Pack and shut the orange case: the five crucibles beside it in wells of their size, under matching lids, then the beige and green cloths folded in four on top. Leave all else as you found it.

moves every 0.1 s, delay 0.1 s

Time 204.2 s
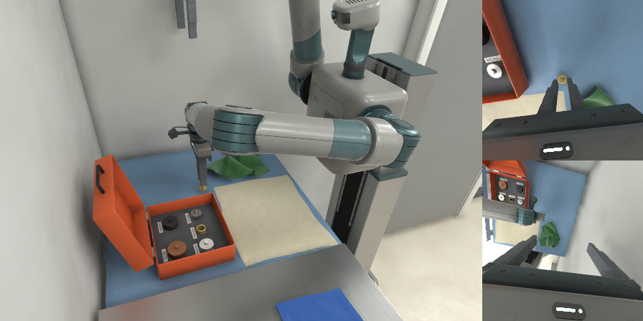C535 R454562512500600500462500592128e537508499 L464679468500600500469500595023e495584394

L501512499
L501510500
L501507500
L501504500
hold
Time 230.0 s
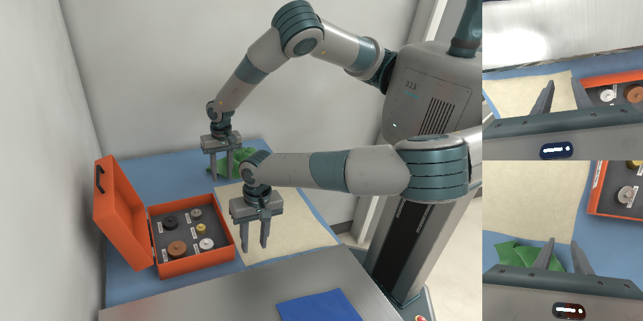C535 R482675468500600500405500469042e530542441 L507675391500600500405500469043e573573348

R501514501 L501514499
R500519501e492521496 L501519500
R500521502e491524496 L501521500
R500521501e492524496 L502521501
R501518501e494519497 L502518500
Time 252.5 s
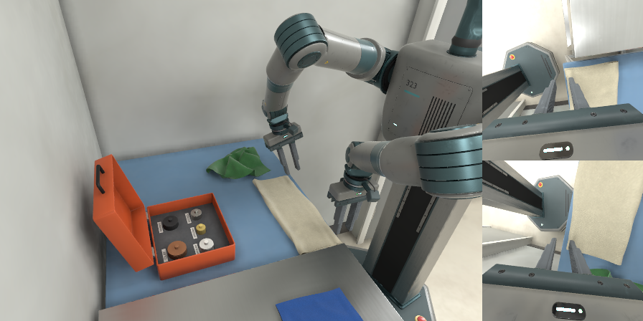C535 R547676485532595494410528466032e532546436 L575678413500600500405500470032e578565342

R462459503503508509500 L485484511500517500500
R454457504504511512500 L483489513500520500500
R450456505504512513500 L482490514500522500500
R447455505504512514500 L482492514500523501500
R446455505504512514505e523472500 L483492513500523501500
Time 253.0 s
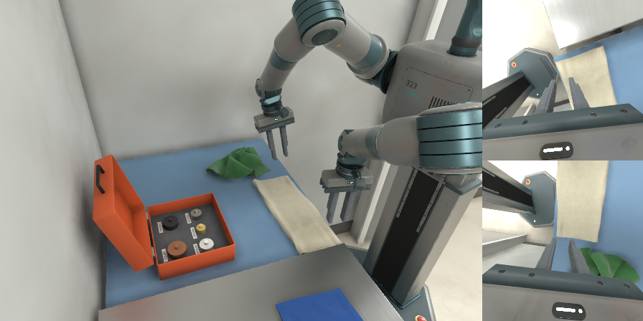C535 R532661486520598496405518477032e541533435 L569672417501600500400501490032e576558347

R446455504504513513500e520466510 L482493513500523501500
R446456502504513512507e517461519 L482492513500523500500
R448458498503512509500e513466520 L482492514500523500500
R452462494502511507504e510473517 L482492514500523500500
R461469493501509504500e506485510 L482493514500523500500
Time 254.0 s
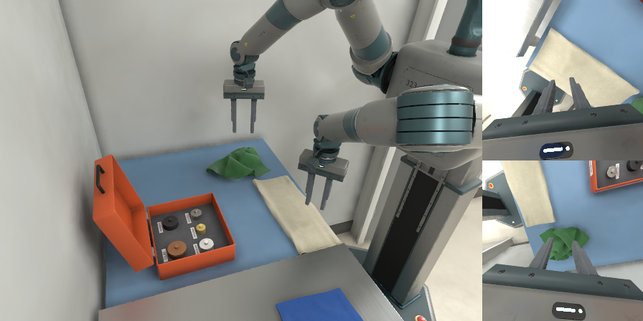C535 R500636485501600500400501503048e551515442 L555667427501600500413501550035e572556357

L488503513500523501500
L488504513500523500500
L488505513501523500500e493510512
L488505513501523500505
L489505513500523500500
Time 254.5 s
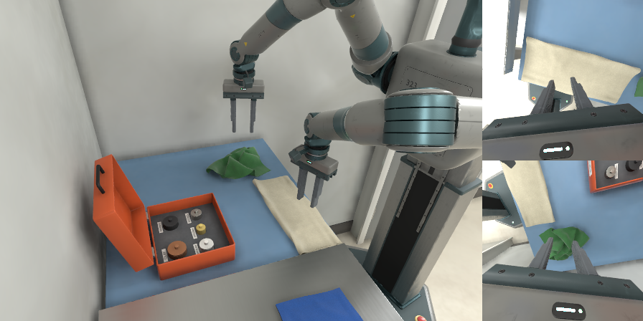C535 R499635485500600500400500503048e551515442 L549669432500600500433500574040e569560361

L488505512500523501500
L489505512500522501500
L490504511500520501503
L492503509500517500500
L494502507500513500500
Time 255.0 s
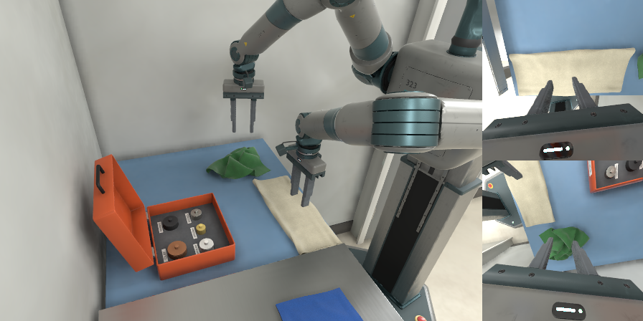C535 R499635485500600500400500503048e551515442 L545671437500600500458500591048e566563366

hold
hold
hold
hold
hold
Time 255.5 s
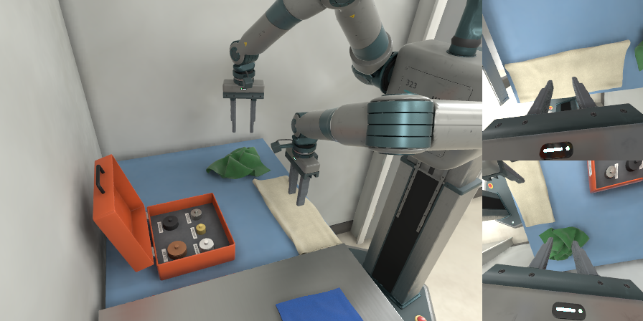C535 R499636485500600500400500503048e551515442 L543672439500600500469500595048e566564368

L501503501
L500508502500499500500
L500515504500498500500
L499520506
L499523507500497501500
L499523507500497501500
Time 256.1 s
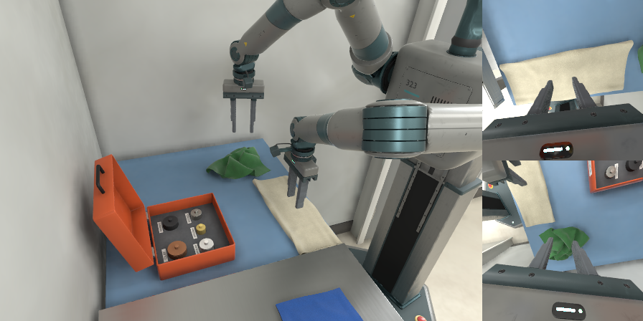C535 R499636485500600500400500503048e551515442 L542676440500600500467500594048e565567369

L500521506
L500517504
L500513502500499500500
L500510501
L501508501
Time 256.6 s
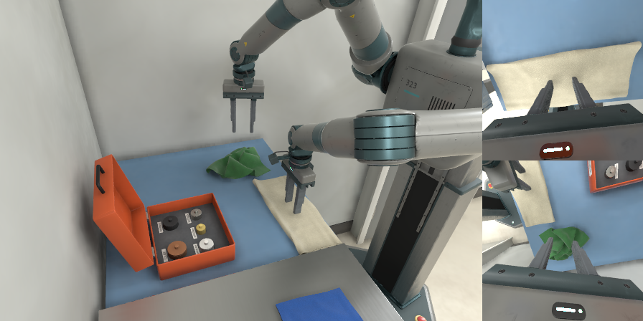C535 R499636485500600500400500503048e551515442 L542684442500600500465500594048e563573372

L501508500e499503503
L502506500e499503503
L501505500
hold
hold
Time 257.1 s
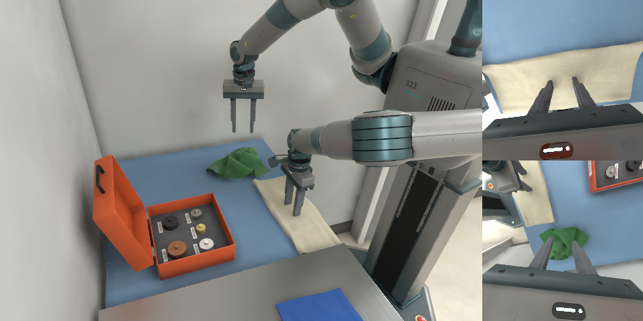C535 R499636485500600500400500503048e551515442 L542687442500600500465500594048e563575373

hold
L501501499500500500496
hold
L501500499500500500496
hold
L502500500500500500496
hold
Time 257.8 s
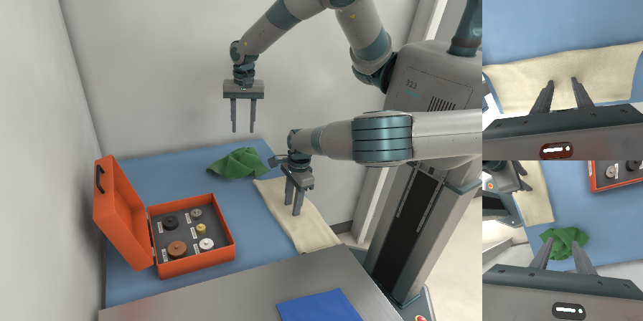C535 R499636485500600500400500503048e551515442 L542687442500600500465500594044e563575373

hold
hold
L501500499500500500496
hold
hold
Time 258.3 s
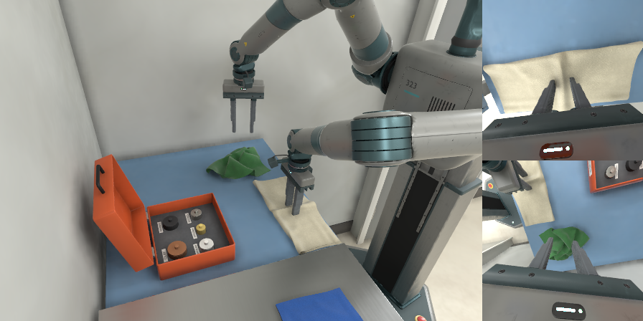C535 R499636485500600500400500503048e551515442 L542687442500600500465500594037e563575373

hold
L501501499500500501497
hold
hold
L502500500500500500500
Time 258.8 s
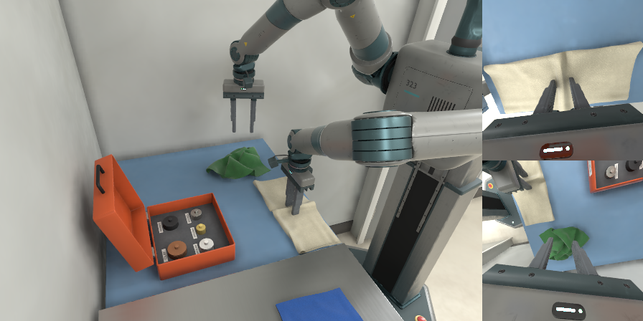C535 R499635485500600500400500503048e551515442 L542687442500600500465500594034e563575373

hold
L501500500500500500496
hold
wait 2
L502501499500500500497
hold
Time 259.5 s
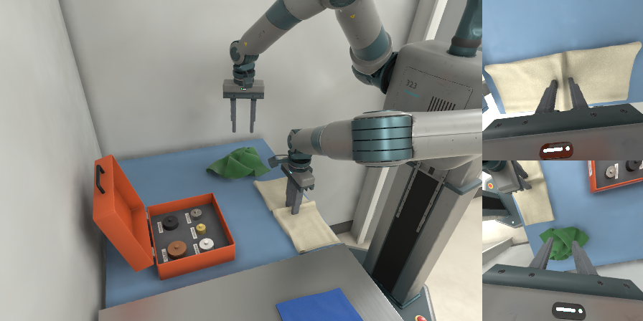C535 R499636485500600500400500503048e551515442 L542687442500600500465500594030e563575373

hold
hold
L502500500500500500496
hold
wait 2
L501500500500500500496
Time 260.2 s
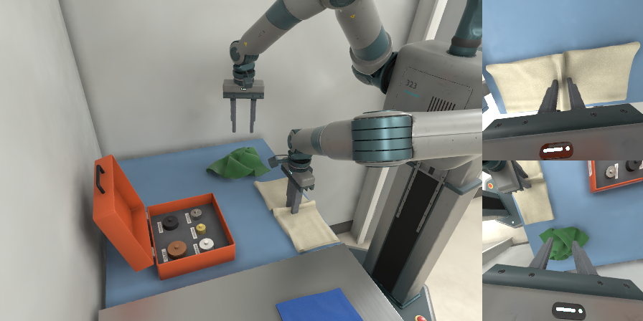C535 R499636485500600500400500503048e551515442 L542687442500600500465500594023e563575373

hold
hold
hold
L502501499500500500497
hold
hold
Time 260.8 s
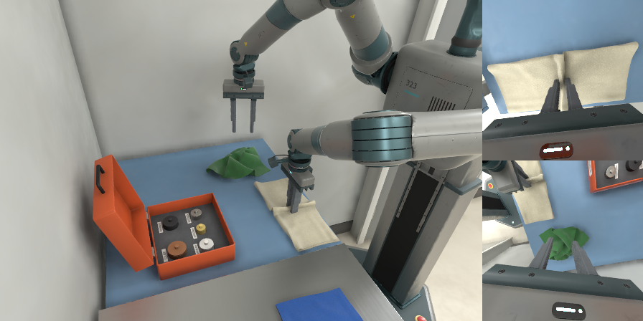C535 R499635485500600500400500503048e551515442 L542687442500600500465500594016e563575373

hold
L501500499500500500496
hold
hold
hold
L502501500500499500494
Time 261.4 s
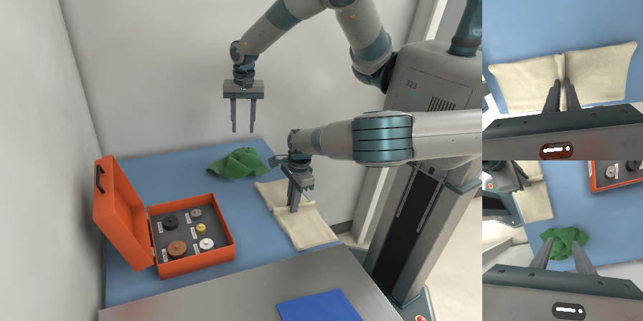C535 R499636485500600500400500503048e551515442 L542687442500600500465500594013e563575373

L502501500500499500494
L502501500500500500495
L502500500500500500495
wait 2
L501501499
L501501499500500500490
hold
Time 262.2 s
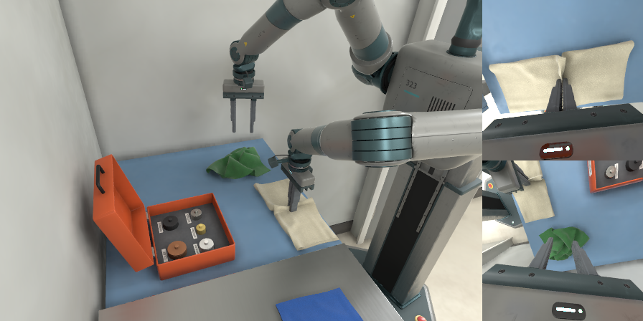C535 R499636485500600500400500503048e551515442 L542687442500600500464500593004e563575373

hold
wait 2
L502499499
L502497499
L501493499
L501489500
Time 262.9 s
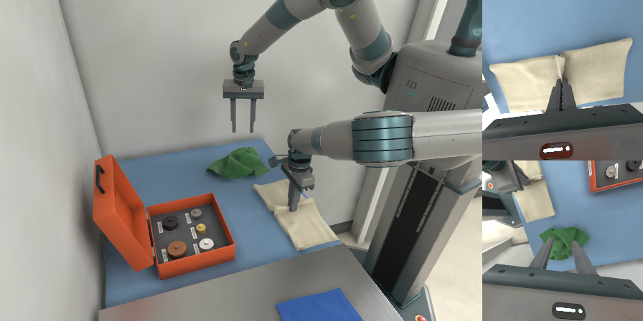C535 R499636485500600500400500503048e551515442 L542687442500600500465500593003e563575373

L501486500
L501484500
L500481499
L499477499
L499473499
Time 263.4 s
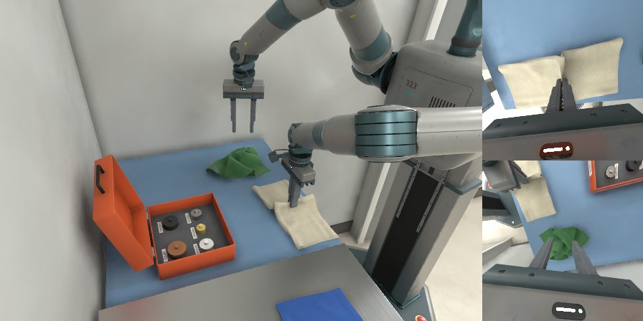C535 R499635485500600500400500503048e551515442 L541681442500600500465500593003e563572372

L498469499
L498466498
L498465498
L497464498
L497465498e506478495
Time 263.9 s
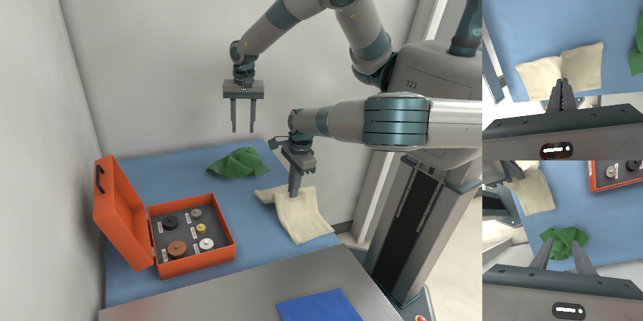C535 R499636485500600500400500503048e551515442 L540669442500600500464500593003e565565370

L497464498
L497465499
L498464499
L497464498
L497464498
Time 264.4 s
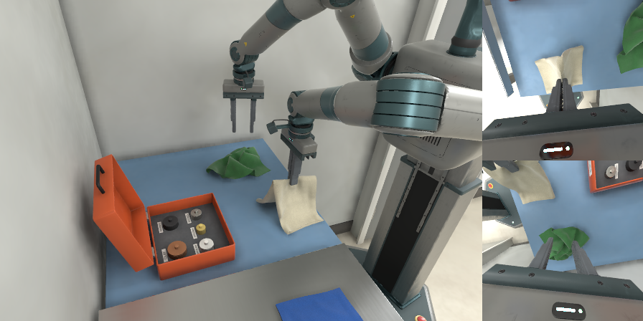C535 R499636485500600500400500503048e551515442 L538656441500600500464500593003e567556369

L497465498
L498466499
L498468499
L499474499
L499480499
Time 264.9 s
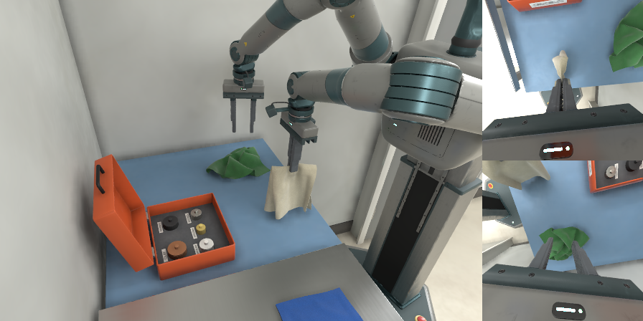C535 R499636485500600500400500503048e551515442 L537643441500600500465500593003e570549367

L500488499
hold
hold
hold
hold
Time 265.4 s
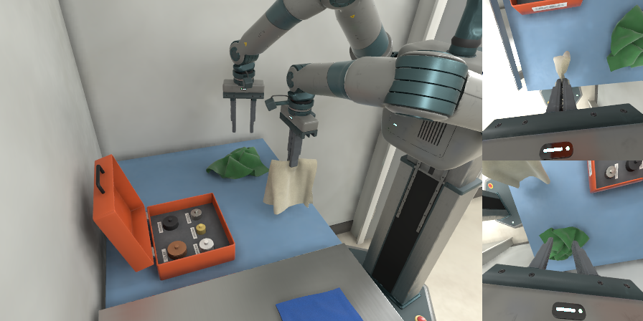C535 R499636485500600500400500503048e551515442 L536639441500600500464500593003e570547367

hold
hold
hold
hold
hold
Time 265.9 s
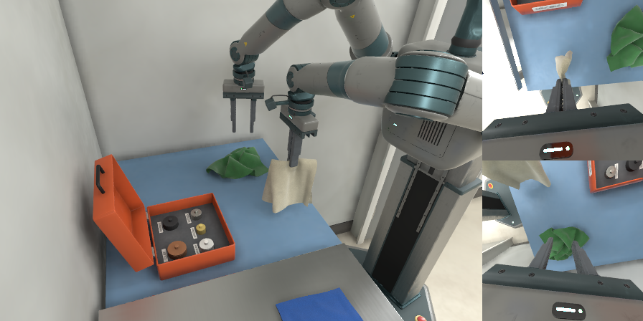C535 R499636485500600500400500503048e551515442 L536639441500600500464500593003e571547367

hold
hold
hold
hold
hold
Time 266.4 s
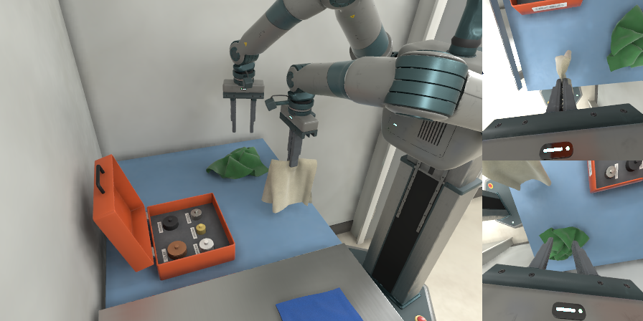C535 R499636485500600500400500503048e551515442 L536639441500600500464500593003e571547367

hold
hold
hold
hold
hold
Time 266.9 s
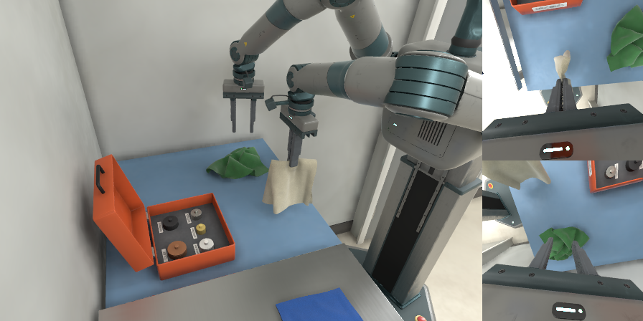C535 R499636485500600500400500503048e551515442 L536639441500600500464500593003e571547367

hold
hold
hold
hold
hold
